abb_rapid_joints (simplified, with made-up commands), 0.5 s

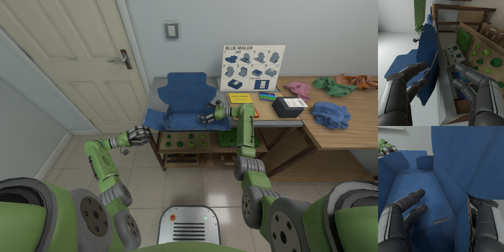R joints 11 21 23 58 102 -106 42, 652 -70 893, 29 89 -36, 96 -28 9, 62, tips 18 -39 147, 18 39 146, -18 46 147, -18 -38 146. L joints 40 -5 43 52 132 -133 -44, 508 243 866, 41 -90 -12, -2 13 -99, 54, tips 18 35 146, 18 -35 147, -18 -34 146, -18 35 147. Torso joints 622. Base. Camera 104 1 1462, 62 0 -79, 1 -100 0
T_ROB_R: MoveAbsJ [10.9,21.1,22.7,58.0,101.7,-106.1,41.8], v10, fine, tool0;
T_ROB_R: g_MoveTo 61.9;
T_ROB_R: Set_thumb [18.3,-39.0,146.7];
T_ROB_R: Set_index [18.4,38.9,146.5];
T_ROB_R: Set_middle [-18.4,46.4,146.6];
T_ROB_R: Set_ring [-18.4,-38.2,146.4];
T_ROB_L: MoveAbsJ [39.9,-4.7,43.0,52.1,132.0,-133.5,-43.9], v10, fine, tool0;
T_ROB_L: g_MoveTo 54.0;
T_ROB_L: Set_thumb [18.3,35.3,146.2];
T_ROB_L: Set_index [18.4,-34.7,146.9];
T_ROB_L: Set_middle [-18.4,-34.1,146.3];
T_ROB_L: Set_ring [-18.4,34.6,146.6];
Set_torso [621.8];
Set_base [0.0,0.0,0.0];

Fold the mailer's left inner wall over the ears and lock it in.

T_ROB_R: MoveAbsJ [10.6,20.6,21.9,58.2,100.1,-104.9,39.2], v30, fine, tool0;
T_ROB_R: g_MoveTo 47.9;
T_ROB_R: Set_thumb [18.3,-38.3,146.9];
T_ROB_R: Set_index [18.4,35.2,146.3];
T_ROB_R: Set_middle [-18.4,46.5,145.6];
T_ROB_R: Set_ring [-18.4,-40.6,148.1];
T_ROB_L: MoveAbsJ [33.6,-18.8,51.1,66.6,125.2,-118.3,-37.2], v150, fine, tool0;
T_ROB_L: g_MoveTo 53.8;
T_ROB_L: Set_thumb [18.3,34.7,146.6];
T_ROB_L: Set_index [18.4,-34.9,147.3];
T_ROB_L: Set_middle [-18.4,-35.5,146.8];
T_ROB_L: Set_ring [-18.4,34.8,146.7];
Set_torso [621.0];
Set_base [-0.1,0.0,0.0];
